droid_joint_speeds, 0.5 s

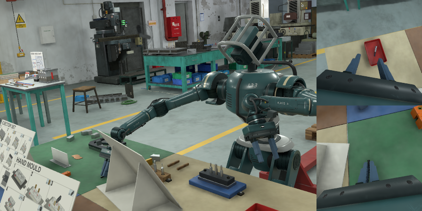R joints 67 45 -75 51 -102 44 1, 676 -423 16, 57 4 -82, 7 -100 0, 5. L joints 94 56 -85 111 65 -110 110, 476 343 214, 24 47 -85, 89 -46 0, 50. Torso joints 383. Base. Camera 1513 945 703, -65 -72 -23, -73 68 -9

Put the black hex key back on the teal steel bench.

[0.01, 0.00, -0.01, 0.01, -0.03, 0.01, 0.02, 0.80, 0.00, 0.00, 0.00, 0.00, 0.00, 0.00, 0.00, 0.55, 0.000, 0.000, 0.000, 0.000]
